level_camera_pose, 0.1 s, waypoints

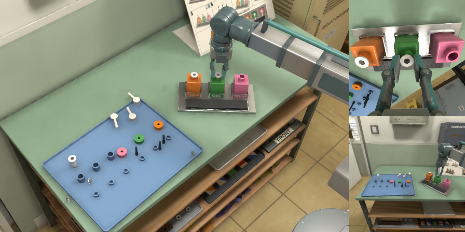R 166 1072 1076, 1 100 0, 100 -1 -5, 24. Base. Camera 1184, 1 77 63, 100 -1 0
R541768519501600500600499495024 B500500500

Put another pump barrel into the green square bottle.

R541768519500600500600500497034
